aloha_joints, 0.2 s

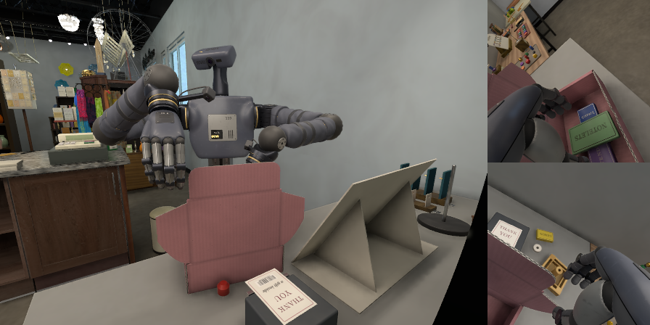R joints 82 27 -61 78 55 -83 35, 682 -134 1132, 0 0 -100, 99 15 0, 42, tips 15 18 124, 21 76 125, 4 76 125, -12 76 122, -27 78 109. L joints 84 26 -90 85 96 -51 -19, 568 -5 994, 1 0 -100, -28 96 0, 73, tips 15 -3 125, 21 -90 125, 4 -91 126, -12 -91 121, -27 -89 109. Torso joints 738. Base. Camera 1146 -72 1262, -96 15 -21, 16 99 0
[1.471, 0.460, -1.574, 1.483, 1.681, -0.890, -0.334, 0.76, 0.015, -0.003, 0.125, 0.021, -0.090, 0.125, 0.004, -0.091, 0.126, -0.012, -0.091, 0.121, -0.027, -0.089, 0.109, 1.439, 0.474, -1.062, 1.369, 0.964, -1.457, 0.611, 0.44, 0.015, 0.018, 0.124, 0.021, 0.076, 0.125, 0.004, 0.076, 0.125, -0.012, 0.076, 0.122, -0.027, 0.078, 0.109, 0.738, 0.000, 0.000, 0.000]

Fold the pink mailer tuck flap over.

[1.550, 0.555, -1.594, 1.628, 1.597, -0.893, -0.070, 0.77, 0.015, -0.002, 0.124, 0.021, -0.090, 0.125, 0.004, -0.091, 0.126, -0.012, -0.092, 0.121, -0.027, -0.093, 0.107, 1.437, 0.472, -1.063, 1.366, 0.959, -1.451, 0.612, 0.44, 0.015, 0.019, 0.124, 0.021, 0.075, 0.125, 0.004, 0.075, 0.125, -0.012, 0.076, 0.122, -0.027, 0.078, 0.109, 0.739, 0.000, 0.000, 0.000]
